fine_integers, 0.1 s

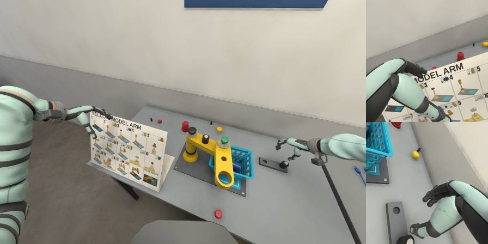R 436 -463 129, 0 1 -100, 94 35 0, 46, tips 12 10 104, 20 68 105, 5 69 105. L 419 308 310, -3 -42 -91, -100 9 0, 81, tips 13 10 103, 18 -89 104, 3 -90 105. Base. Head 2 40. Camera 113 2 632, 72 2 -70, 3 -100 0
43561,-46270,12930,-17883,-25729,-98,4612,1226,980,10423,1980,6815,10493,489,6888,10545,41870,30799,30954,18862,-20610,4186,8060,1273,1035,10331,1778,-8905,10425,343,-8954,10525,0,0,0,272,6992

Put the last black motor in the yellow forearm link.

42733,-49718,10122,-18903,-25056,14,4606,1236,958,10422,1978,6834,10494,486,6897,10543,41872,30794,30956,18858,-20609,4186,8060,1269,1033,10331,1783,-8904,10426,343,-8953,10525,-1,-1,0,275,6993
